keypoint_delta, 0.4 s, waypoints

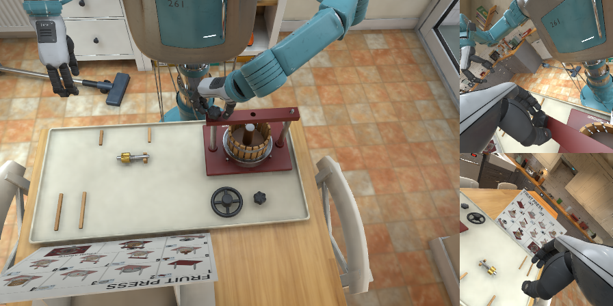R -306 570 481, 0 100 0, 9 0 -100, 39, tips 15 20 124, 22 74 126, 4 73 125. L 5 653 475, 2 100 0, 92 -2 -40, 41, tips 15 -19 125, 21 -74 125, 4 -74 126. Base. Camera 860, 6 88 48, 100 -6 0

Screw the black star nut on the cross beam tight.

R500500500499500505500500496t500499500i500500500m499500500 L500500500493500547500498455t500500500i500499500m500500500 B500501500
